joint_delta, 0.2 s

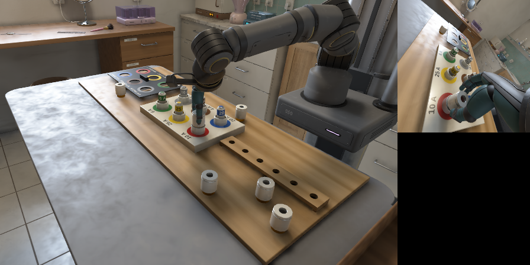R joints -25 61 -49 56 8 92 113, 540 -76 83, 0 0 -100, -58 -81 0, 42, tips 12 12 104, 21 66 105, 5 66 105. Torso joints 498. Base. Camera 938 408 408, -55 -66 -52, -78 62 4

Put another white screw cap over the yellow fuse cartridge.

R500489496491494514491503t501500500i499501500m500501500 B500500500
